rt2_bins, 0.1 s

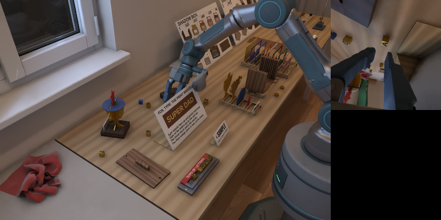R 625 -146 57, 27 52 -81, -87 49 2, 28. Base. Camera 472 855 785, 15 -79 -60, -98 -18 -1

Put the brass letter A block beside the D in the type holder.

0 128 128 126 128 128 129 177 128 128 128
